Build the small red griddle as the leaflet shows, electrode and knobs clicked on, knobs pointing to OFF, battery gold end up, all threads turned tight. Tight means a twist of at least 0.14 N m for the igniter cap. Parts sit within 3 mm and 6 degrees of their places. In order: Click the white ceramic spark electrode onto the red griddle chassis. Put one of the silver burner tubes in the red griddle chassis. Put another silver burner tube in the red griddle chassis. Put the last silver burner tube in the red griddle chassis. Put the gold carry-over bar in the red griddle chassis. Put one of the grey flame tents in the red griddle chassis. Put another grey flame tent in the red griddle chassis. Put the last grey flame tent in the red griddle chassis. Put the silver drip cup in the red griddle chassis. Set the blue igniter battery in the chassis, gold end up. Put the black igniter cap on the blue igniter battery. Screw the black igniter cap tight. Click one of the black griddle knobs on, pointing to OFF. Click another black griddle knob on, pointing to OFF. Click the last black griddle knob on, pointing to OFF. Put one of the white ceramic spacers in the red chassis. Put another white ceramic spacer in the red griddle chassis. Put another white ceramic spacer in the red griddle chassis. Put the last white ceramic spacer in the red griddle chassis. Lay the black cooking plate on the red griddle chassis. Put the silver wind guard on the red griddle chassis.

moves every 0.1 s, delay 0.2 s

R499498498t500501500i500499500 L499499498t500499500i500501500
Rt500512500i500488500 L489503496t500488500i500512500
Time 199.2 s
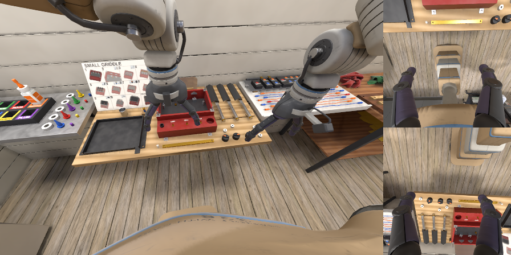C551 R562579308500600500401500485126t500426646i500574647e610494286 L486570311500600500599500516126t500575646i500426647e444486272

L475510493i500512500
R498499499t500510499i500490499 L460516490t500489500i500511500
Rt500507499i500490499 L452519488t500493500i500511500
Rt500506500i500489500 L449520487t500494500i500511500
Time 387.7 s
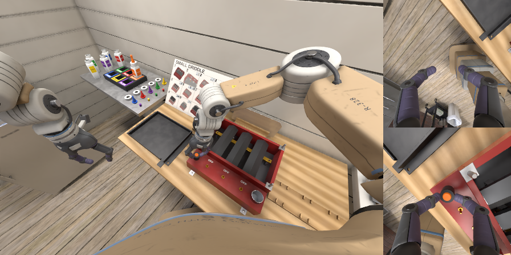C551 R507629316489599501599511507023t500480645i500520646e563536315 L422600297500600500599500515045t500531646i500470647e383510267

R503499499500559499500e486503498
R503499499500559499500e481496498
R503499499500560499500e478490497
R504499498500559499500e479489496
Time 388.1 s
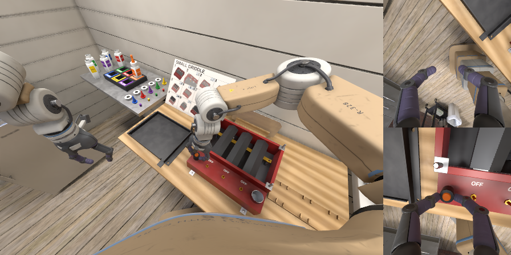C551 R506629316494599510564511424024t500479646i500519646e559538314 L422600297500600500599500515045t500531646i500470647e383510268

R504499499500559499500e478488495
R505500498500558499500e480491495
R505499498500560499500e481492495
R505499498499559499500e484494495
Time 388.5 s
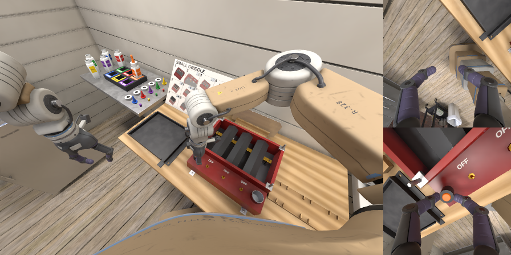C551 R506629316503599511488511401024t500479646i500519645e551534312 L423600297500600500599500515045t500531646i500470647e383510267

R505499497499560500500e487495495
R505499497499559500500e492500497
R505499497499560499500e492501497
R504500496499558499500e495504499
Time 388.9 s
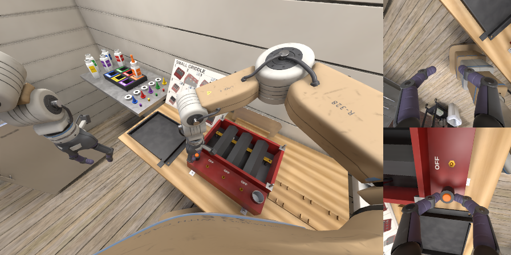C551 R507630317509599506425511434024t500480646i500520646e546533310 L423601297500600500599500515045t500531646i500470647e383510268

R504499496499558500500e499504500
R503499496499559500500e504506502 Le499501501
R503500496499559500500e506506501
R502500495499558500500e509508504
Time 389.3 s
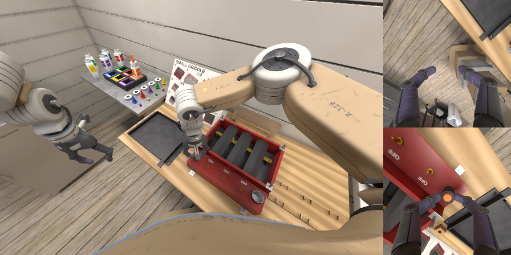C551 R507631317510599496403511521024t500481645i500522646e546534310 L423601297500600500599500515045t500531646i500470647e383511267

R502499496499558500500
R502499496499552500500t500515494i500475490
R501499496499513500500t500505498i500491497e500498500
R501498496500472500500t500499500i500501500e487485496
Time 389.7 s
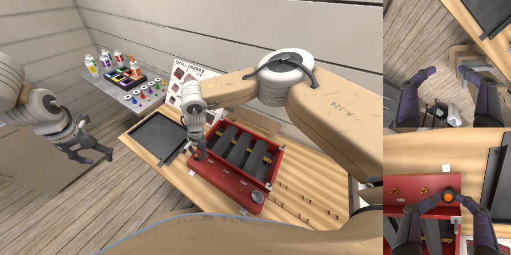C551 R507629317504599490446511583024t500482645i500522646e551536312 L422600297500600500599500515045t500531646i500470647e382510267

R500497496500447500500t500498500i500501500e482484495
R500497497500441500500t500498500
R500497498499441500500
R502497499500442500500
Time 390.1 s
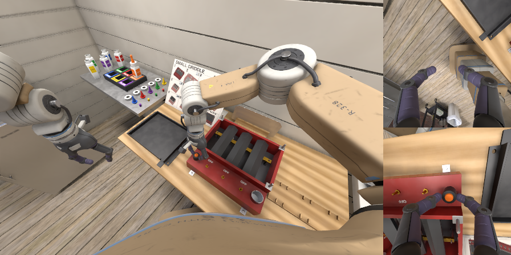C551 R507629316508599493415511552029t500480645i500526647e546531311 L422600297500600500599500515045t500531646i500470647e382510267

R502497498500441500500
R501497498500443500500
R501496499500443500500i500498500
R502497498500442500500t500499500i500498500e500490498
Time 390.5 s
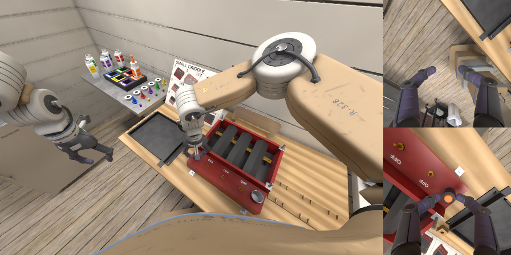C551 R507628316511599501404511473029t500479645i500525647e543526309 L422600297500600500599500515045t500531646i500470647e383510268

R502498498500442500500
R502498499500443500500t500498500
R502498499500442500500e509497503
R502498499500443500500
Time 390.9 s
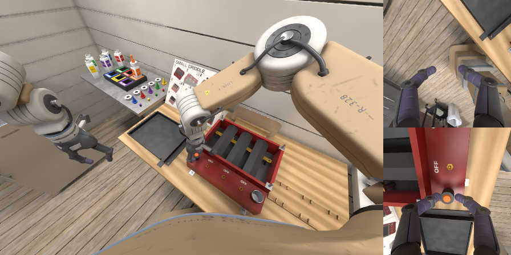C551 R507627316507599509454511412028t500478645i500523646e543521308 L422600297500600500599500515045t500531646i500470647e383510268

R502499499500442500500
R502499499500442500500t500499500e512496503
R502499499500442500500t500499501
R501499499500442501500e516502505
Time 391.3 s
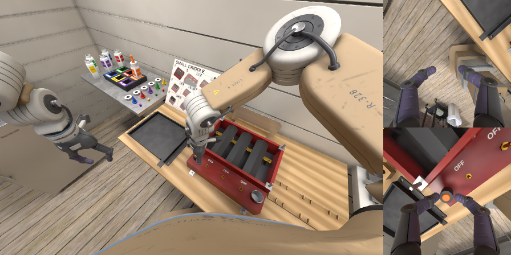C551 R507627316498599511541511409029t500477645i500523646e548519309 L422600297500600500599500515045t500531646i500470647e382510268

R501499499500442500500e515503505
R502499499500443500500e517507506
R502498500500441500500
R501499500500443500500e509505503
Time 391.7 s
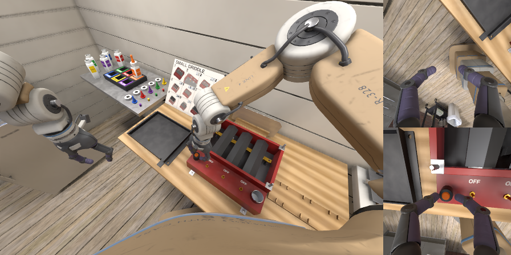C551 R507627316491599506594511468030t500476646i500523646e554520311 L422600297500600500599500515045t500531646i500470647e382510267

R501499500500443500500e506507503
R501499500500442500500i500501500e502507502
R501499500500441500500e499505501
R501499499500441500500
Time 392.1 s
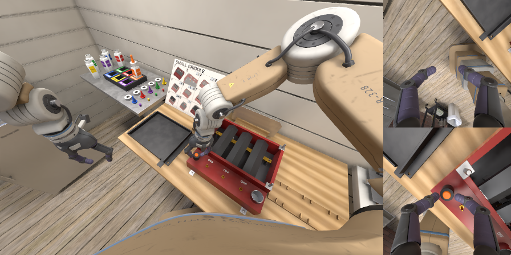C551 R507627316489599498593511536030t500476646i500523646e556522312 L422600297500600500599500515045t500531646i500470647e382510267

R501499499499442500500
R500498499500446500500
R500498499500465501500
R501499500500485501500i500499500
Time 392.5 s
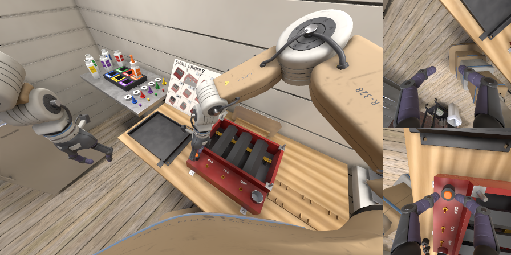C551 R507627316494599490537511592031t500476646i500524647e551520311 L422600297500600500599500515045t500531646i500470647e382510267

hold
R501499499
R501498498501501499500i500498500
R499498499506500498500
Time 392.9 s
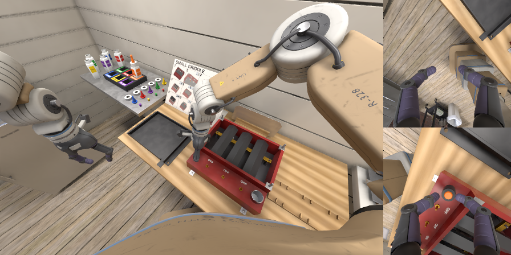C551 R507627316496599489516511598032t500476646i500524647e550519310 L422600297500600500599500515045t500531646i500470647e382510267

R498498499511500496500
R499498499509500497500i500498500
R500499499i500499500
R501499500501500500500
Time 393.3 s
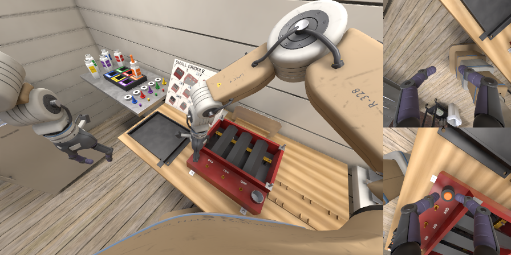C551 R506627317500600499517501599031t500476646i500523647e546518308 L422600297500600500599500515045t500531646i500470647e382510267

Rt500506500i500494500
hold
Rt500506500i500494500
Rt500505498i500492497
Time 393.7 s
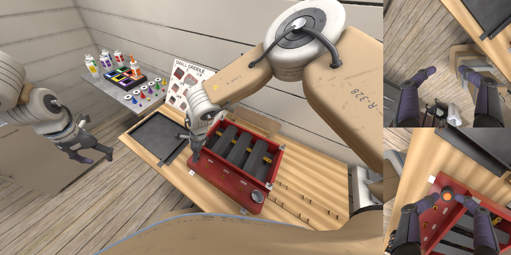C551 R506627317500600500517500599025t500479647i500521647e546518308 L422600297500600500599500515045t500531646i500470647e382510267

Rt500513494i500479491
Rt500513494
R502500499500504500500t500508497i500487495
R501501497500522500500i500491497
